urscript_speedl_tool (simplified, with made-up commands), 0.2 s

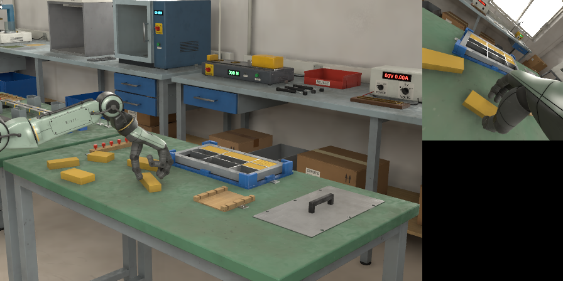R -188 584 1806, 0 100 0, 93 0 36, 45, tips 19 24 149, 31 88 150, 8 88 150, -13 48 79. Base. Camera 624, 0 26 97, 100 0 0

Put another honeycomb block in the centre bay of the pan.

speedl(in_tool([0.000, 0.000, 0.049, 0.00, 0.00, 0.00]), a=5)
rq_move(169)
set_thumb([0.000, -0.017, 0.000])
set_index([0.000, 0.015, 0.000])
set_middle([0.000, 0.015, 0.000])
set_ring([0.000, 0.000, 0.000])
set_base([0.000, 0.000, 0.00])
